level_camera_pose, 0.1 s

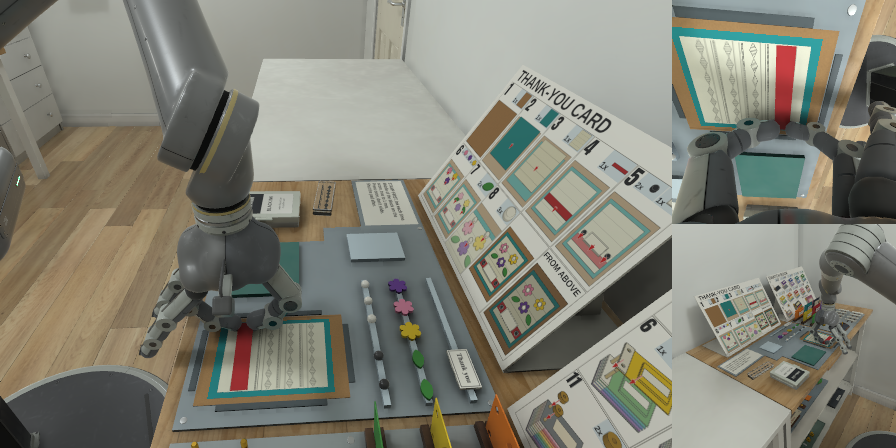R -114 426 370, 0 100 4, -100 0 -9, 6, tips 0 -18 158, 30 113 166, 0 12 161, -30 113 166. Base. Camera 436, 1 57 82, 100 -2 0
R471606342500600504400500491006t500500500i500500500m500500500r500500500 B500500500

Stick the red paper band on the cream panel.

R472607342499599512400500491000t500502499m500496498
